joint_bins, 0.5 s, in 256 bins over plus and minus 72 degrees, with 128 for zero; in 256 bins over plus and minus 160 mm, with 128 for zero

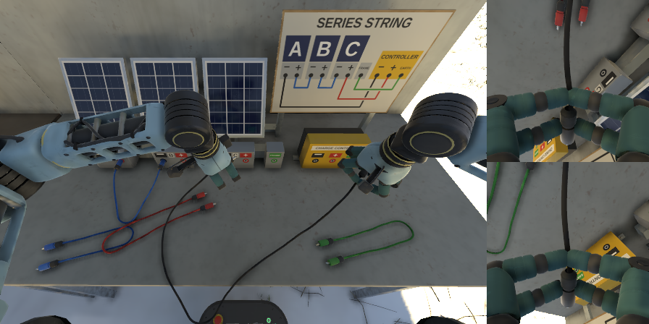R joints 66 79 -60 136 78 -91 9, 401 -278 1067, 26 -3 -96, 69 71 16, 0, tips 19 -4 106, 19 5 106, -19 12 108, -19 -12 107. L joints 80 37 -77 122 70 -90 -67, 432 55 1060, 30 -13 -95, 83 53 19, 0, tips 19 5 106, 19 -5 106, -19 -12 107, -19 12 108. Torso joints 766. Base. Head 0 51. Camera 130 -1 1461, 63 0 -78, 0 -100 0

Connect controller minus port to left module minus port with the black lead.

137 125 124 128 123 130 106 0 128 128 128 128 128 128 128 128 128 128 128 128 128 172 137 142 131 132 131 0 128 128 128 128 128 128 128 128 128 128 128 128 128 128 128 128 128 128
